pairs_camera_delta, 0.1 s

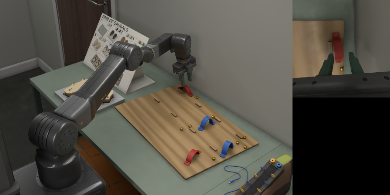R 196 -82 1919, 16 75 64, 78 -49 39, 35. Base. Camera 1071, -1 -83 -55

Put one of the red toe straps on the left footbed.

position x=-1 y=+16 z=+11 | base forward=+0 left=+0 turn_left=+0.0
